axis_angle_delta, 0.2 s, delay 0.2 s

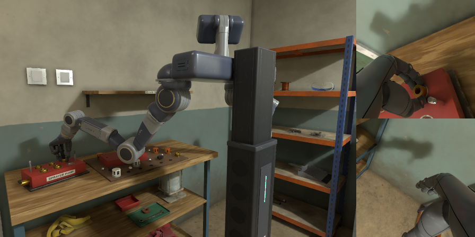R 231 -662 114, 0 0 -100, 100 0 0, 96, tips 15 -12 123, 21 106 124, 4 106 125, -13 107 122, -28 104 102. L 612 457 70, 0 0 -100, -92 -38 0, 18, tips 15 -30 124, 24 -63 126, 6 -63 125, -10 -43 56, -22 -42 51. Base. Camera -487 698 398, 74 -66 -13, -67 -74 0

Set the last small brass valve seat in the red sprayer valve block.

right position: 0.0 0.0 0.0; rotation: -0.59 -0.81 0.04 0.1
left position: -0.2 -0.3 2.3; gripper: 3.2; thumb: 0.0 0.9 0.0; index: 0.0 -0.9 0.0; middle: 0.0 -0.9 0.0; ring: 0.0 0.1 0.2; little: 0.0 0.1 0.2
base: 0.0 0.0 0.0
